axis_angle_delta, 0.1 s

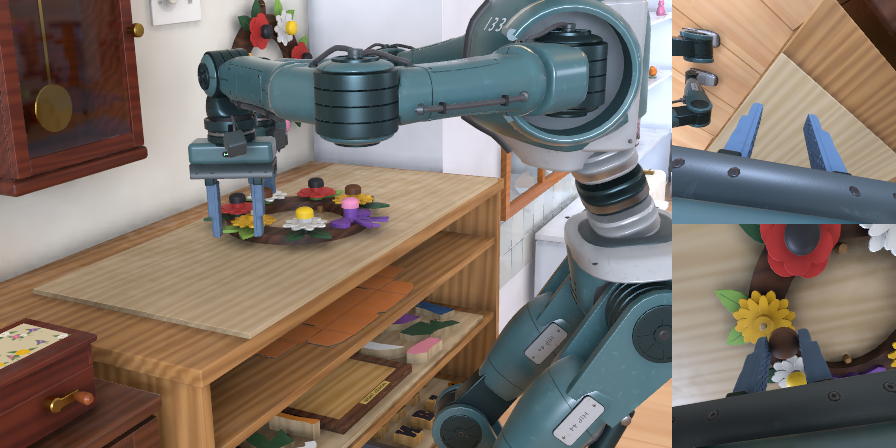R 510 -226 95, -1 0 -100, -44 -90 1, 31. L 477 181 146, 0 0 -100, 100 2 0, 46. Base. Camera 235 1350 492, 9 -96 -28, -100 -8 -4

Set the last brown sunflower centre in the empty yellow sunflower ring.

right position: 1.8 1.5 -0.9; rotation: 0.17 -0.96 0.23 0.6; gripper: 0.0
left position: 0.0 0.0 0.0
base: 0.0 0.0 0.0
